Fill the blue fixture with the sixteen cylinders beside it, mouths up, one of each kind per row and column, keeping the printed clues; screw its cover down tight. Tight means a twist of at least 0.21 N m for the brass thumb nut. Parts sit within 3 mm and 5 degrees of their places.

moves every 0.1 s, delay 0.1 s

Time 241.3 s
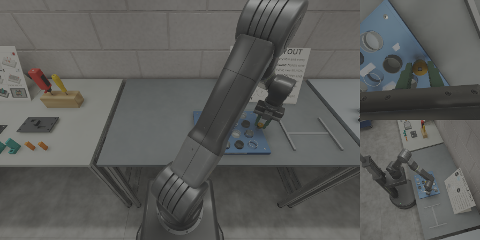C549 R595657376500600500572500431029e542532339 E500549

R499499499500559500500
R499499499500559500500
R498499499500559500500
R498499499500559500500
R498499499500559500500
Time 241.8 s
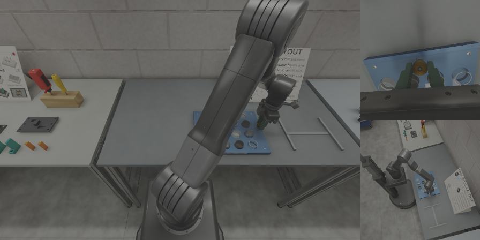C549 R595657376500600500471500404029e541532339 E500549

R499499499500559500500
R499499499500559500500
R499499499500559500500
R499499499500560500500
R499499499500560500500
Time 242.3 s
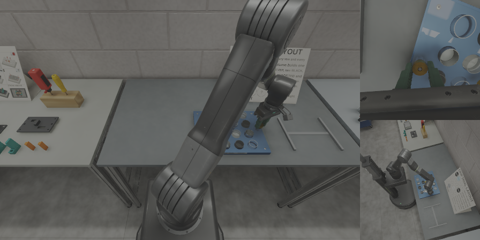C549 R595657376500600500401500483029e542532339 E500549

R499499499500555500500
R499499500500534500500
R499499500500512500500
R499499499500502500500
hold
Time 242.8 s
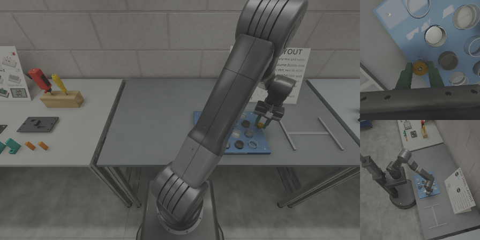C549 R595658376500600500411500546029e542532339 E500549

R499499499500500500510
hold
hold
hold
R499499500500496500500
R499499500500476500500
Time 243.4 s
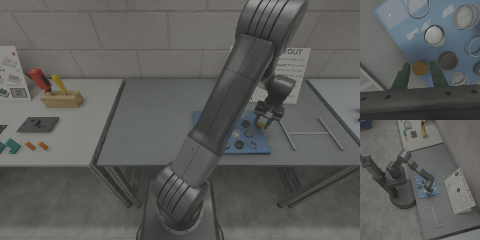C549 R595657376500600500411500545039e542532339 E500549

R499499499500455500500
R499499499500445500500
R499499499500443500500
R499499499500443500500
R499499499500443500500
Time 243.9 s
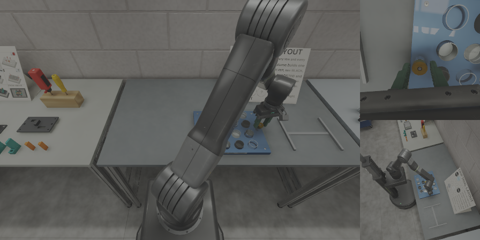C549 R595657376500600500408500461039e541532339 E500549

R499499499500443500500
R499499499500443500500
R500499499500443500500
R500499499500443500500
R499499499500443500500
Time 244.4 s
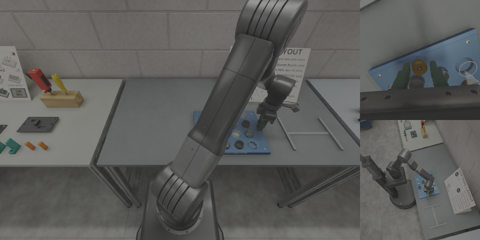C549 R595657376500600500501500400039e541532339 E500549

R499499500500443500500
R499499500500443500500
R499500499500443500500
R499500499500443500500
R499499499500443500500
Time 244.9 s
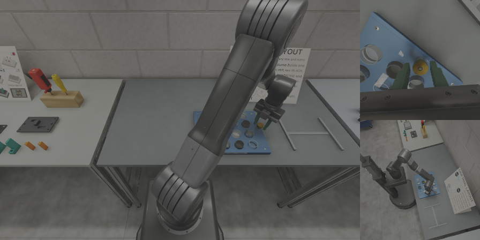C549 R595658376500600500583500444039e542532339 E500549

R499499499500443500500
R499499499500443500500
R499499499500443500500
R499499499500443500500
R499499499500443499500
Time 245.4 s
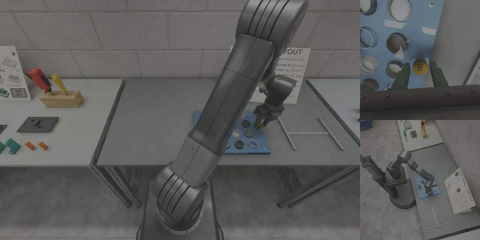C549 R595657376499600500589500546039e542532339 E500549

R499499499500447499500
R499499500500467500500
hold
hold
hold
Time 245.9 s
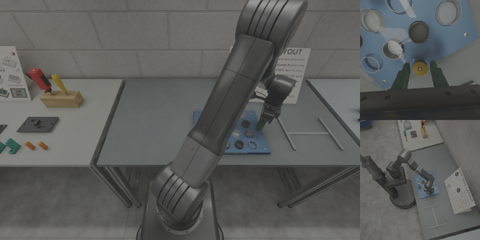C549 R595657376500600500546500589039e542532339 E500549

R499499499500500500461
hold
hold
hold
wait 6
R499499499500512500500
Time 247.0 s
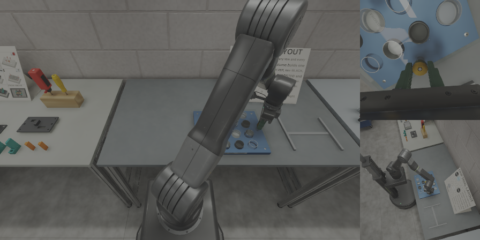C549 R595657376500600500546500589029e542532339 E500549

R499499499500534500500
R499499499500549500500
R499499499500553500500
R499499499500554500500
R499499498500554499500
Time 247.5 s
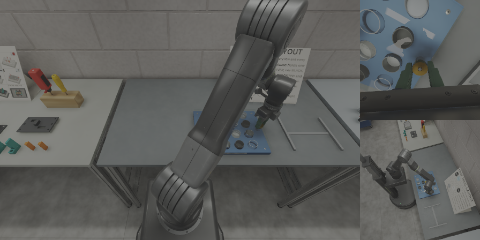C549 R595657376500600500594500535029e542532339 E500549

R499499498500554499500
R499499498500554500500
R499499498500554500500
R499499499500554500500
R498499499500554500500
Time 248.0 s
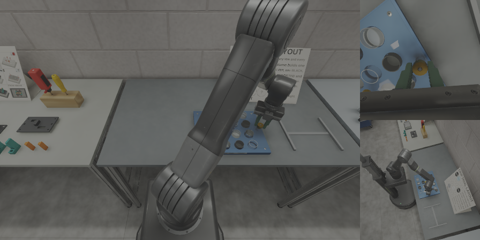C549 R595657376500600500579500439029e542532339 E500549

R498499499500554500500
R498499499500554500500
R498499499500554500500
R498499499500554500500
R498499499500554500500
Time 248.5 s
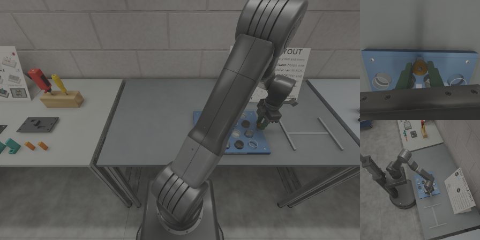C549 R595658376500600500480500402029e541532339 E500549

R498499499500547500500
R498499499500533500500
R498499499500523500500
R498499499500520500500
R498499500500520500500
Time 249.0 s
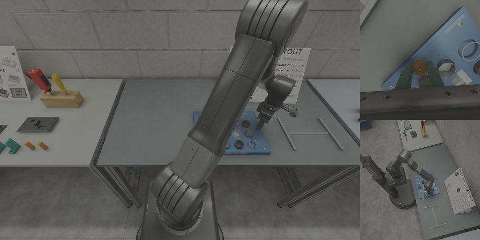C549 R595658376500600500430500429029e541532339 E500549

R498499500500521500500
R498499500500521500500
R499499499500521500500
R499499498500516500500
R499499498500508500500
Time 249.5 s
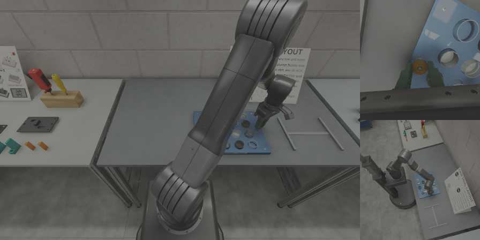C549 R595658376500600500409500459029e541532339 E500549

hold
hold
R499499499500506500500
R499499499500512500500
R499499499500514500500
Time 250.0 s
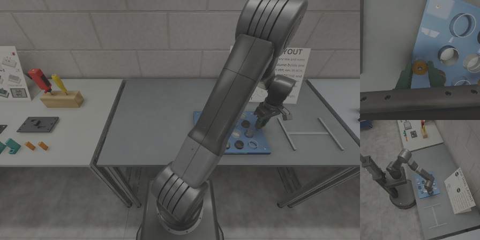C549 R595658376500600500405500470028e542532339 E500549

R499499499500514500500
R499499499500510500500
hold
hold
R499499499501502500540
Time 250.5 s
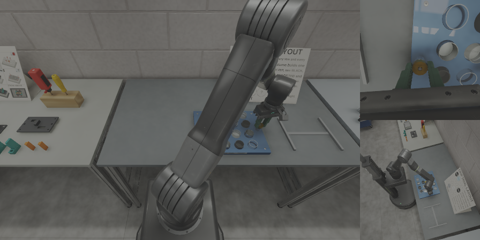C549 R595658376500600500402500482028e542532339 E500549

R499499499501502500540
R499499499500501500540
R499499499500501500540
R499499499500501500540
R499499499500501500525
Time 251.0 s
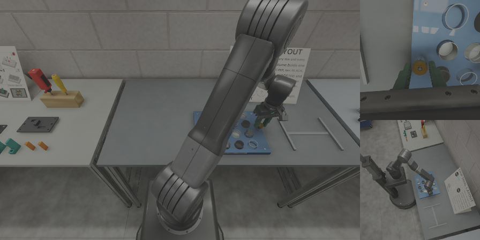C549 R595658376500600500401500483067e542532339 E500549

hold
hold
R499497499
R499487499
R499475499
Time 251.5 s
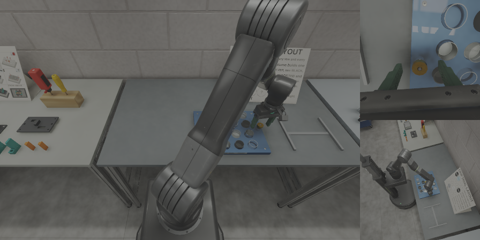C549 R595657376500600500401500484070e541531338 E500549

R499464497
R499459493
R500459486
R500463480
R499471479
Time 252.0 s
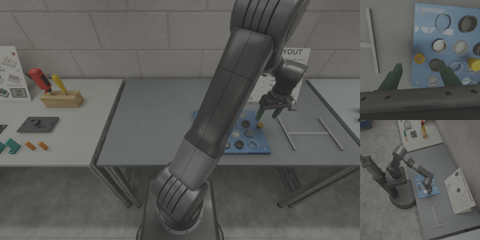C549 R595637372500600500401500484070e533522327 E500549

R499479482
R499489489
hold
hold
hold
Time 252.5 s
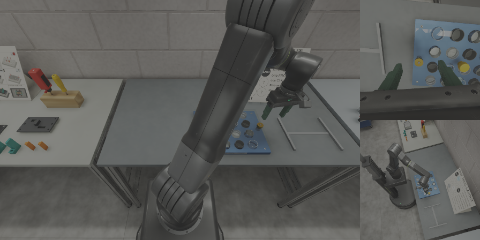C549 R595630366500600500401500484070e531520323 E500549

hold
hold
hold
hold
hold
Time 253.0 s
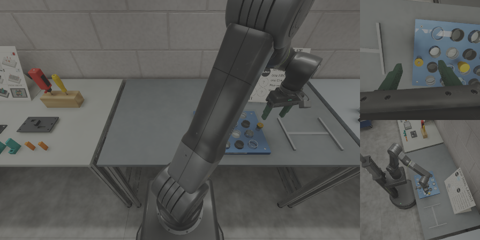C549 R595630366500600500401500484070e531520323 E500549

hold
hold
hold
hold
hold
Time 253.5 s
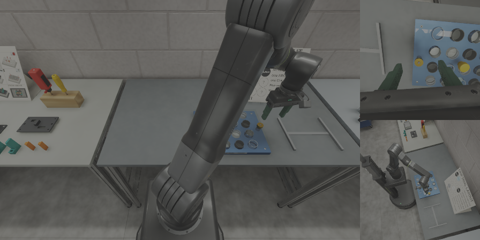C549 R595630366500600500401500484070e531520323 E500549

done
